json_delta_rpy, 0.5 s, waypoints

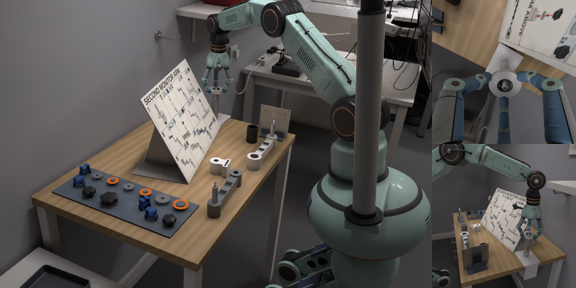R 541 -315 921, -1 0 -100, 100 -1 -1, 50, tips 0 -33 146, 30 16 146, -28 16 146. Base. Camera -131 1110 1529, 37 -80 -48, -90 -44 5

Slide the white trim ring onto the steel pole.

{"arm": {"position": {"x": 0.1, "y": -0.4, "z": -38.7}, "grip": 0.24, "thumb": {"thumb_x": 0.0, "thumb_y": 12.3, "thumb_z": -3.7}, "index": {"index_x": -16.0, "index_y": -8.7, "index_z": -5.8}, "middle": {"middle_x": 16.7, "middle_y": -8.5, "middle_z": -6.0}}, "base": {"forward": -0.1, "left": 0.0, "turn_left": 0.0}}
